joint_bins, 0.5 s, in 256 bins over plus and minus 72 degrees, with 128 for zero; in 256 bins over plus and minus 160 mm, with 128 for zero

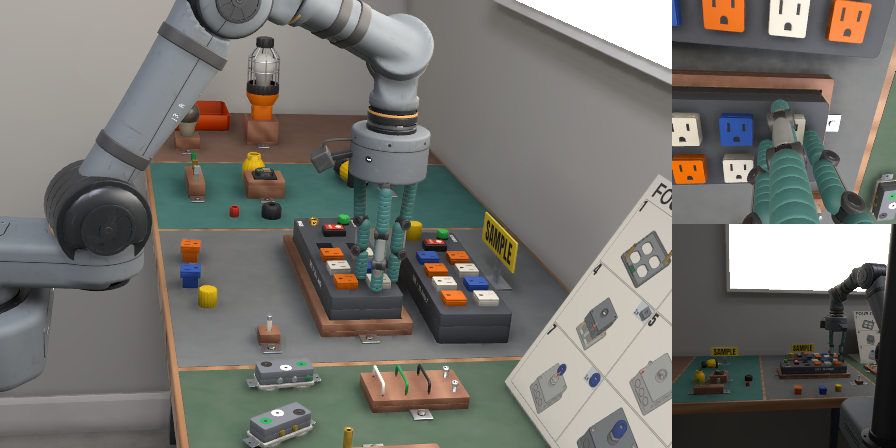R joints 6 -19 23 93 -22 77 -55, 575 62 885, -1 0 -100, 72 -70 0, 32. Torso joints 621. Base. Camera 229 -1182 1425, 21 91 -34, 98 -20 7

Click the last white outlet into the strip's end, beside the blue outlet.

128 128 131 130 130 122 130 41 128 128 128 128
